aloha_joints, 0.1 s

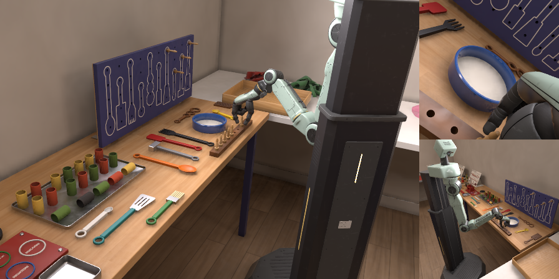R joints -28 0 122 18 -90 -26, 432 282 49, 0 0 -100, 51 86 0, 10, tips 20 35 149, 21 76 150, 8 53 90, -13 48 80. Torso joints 638. Base. Camera -1281 648 744, 90 -11 -42, -10 -99 5
[-0.496, 0.006, 2.135, 0.318, -1.567, -0.451, 0.09, 0.020, 0.035, 0.149, 0.021, 0.076, 0.150, 0.008, 0.053, 0.090, -0.013, 0.048, 0.080, 0.638, 0.000, 0.000, 0.000]

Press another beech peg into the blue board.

[-0.497, 0.005, 2.135, 0.318, -1.564, -0.451, 0.03, 0.019, 0.039, 0.149, 0.022, 0.070, 0.150, 0.008, 0.052, 0.089, -0.013, 0.048, 0.080, 0.638, 0.000, 0.000, 0.000]
